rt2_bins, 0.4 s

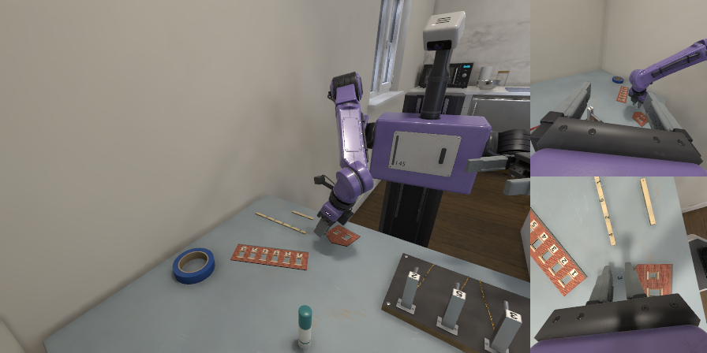R 520 -218 44, -8 -39 -92, -98 19 0, 24. L 512 119 289, 48 -88 -7, -88 -48 -1, 94. Camera 1126 -15 514, -76 -50 -41, -53 84 -5

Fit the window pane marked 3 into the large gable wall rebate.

0 101 167 123 121 129 107 198 128 128 128 128 128 128 0
